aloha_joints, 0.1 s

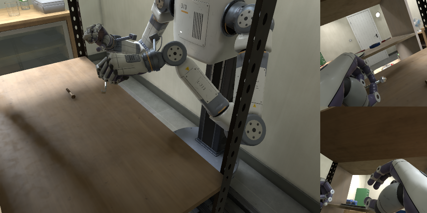R joints 0 34 -12 130 -42 7 103, 479 -106 970, 59 79 -13, 32 -9 94, 24, tips 15 28 124, 24 67 125, 6 66 125, -10 40 66, -22 39 59. L joints 27 28 -26 133 18 -66 41, 541 77 922, 51 -41 -76, -79 12 -60, 0, tips 17 -39 105, 20 -52 108, 6 -45 63, -10 -42 56, -22 -42 51. Torso joints 551. Camera 787 706 1279, -48 -67 -56, -81 58 1
[0.473, 0.485, -0.462, 2.320, 0.306, -1.154, 0.720, 0.00, 0.017, -0.039, 0.105, 0.020, -0.052, 0.108, 0.006, -0.045, 0.063, -0.010, -0.042, 0.056, -0.022, -0.042, 0.051, -0.009, 0.586, -0.206, 2.271, -0.728, 0.128, 1.792, 0.25, 0.015, 0.028, 0.124, 0.024, 0.067, 0.125, 0.006, 0.066, 0.125, -0.010, 0.040, 0.066, -0.022, 0.039, 0.059, 0.551]

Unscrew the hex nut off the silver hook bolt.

[0.461, 0.428, -0.524, 2.272, 0.285, -0.918, 0.657, 0.00, 0.020, -0.054, 0.097, 0.022, -0.036, 0.096, 0.006, -0.045, 0.063, -0.011, -0.042, 0.057, -0.021, -0.041, 0.052, 0.038, 0.571, -0.259, 2.247, -0.739, 0.103, 1.779, 0.25, 0.015, 0.028, 0.124, 0.024, 0.066, 0.125, 0.006, 0.066, 0.126, -0.010, 0.040, 0.066, -0.021, 0.039, 0.059, 0.551]
